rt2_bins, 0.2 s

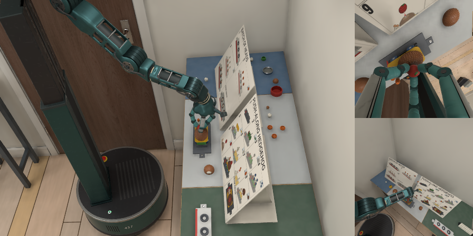R 474 -312 95, -24 -6 -97, -94 -24 25, 22, tips 0 -20 152, 16 9 151, -17 10 151. Base. Camera 292 -1454 1417, 5 68 -73, 97 -21 -12

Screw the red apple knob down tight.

0 128 128 128 128 128 85 244 128 128 128 128 128 128 128 128 128 128 128 128
